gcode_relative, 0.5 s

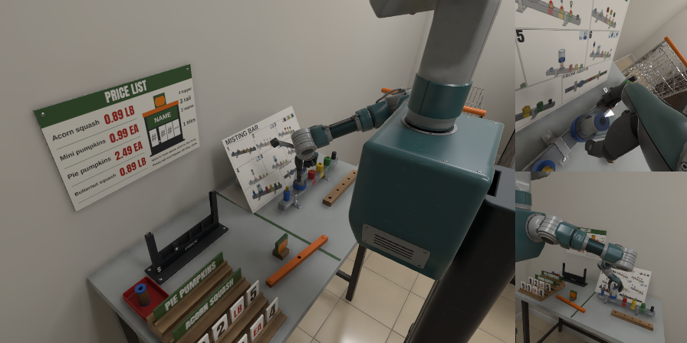R 469 -394 123, -1 -1 -100, 35 -94 1, 57, tips 16 11 124, 23 83 126, 7 83 125, -10 41 61, -22 40 55. Base. Camera -9 523 833, 49 -66 -57, -80 -60 0

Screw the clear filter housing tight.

G91 G1 X-1.3 Y0.7 Z-0.9 A0.9 B0.4 C54.2 S56.9
M100 (ring) 0.1 0.3 2.2
M100 (little) -0.7 0.1 1.0
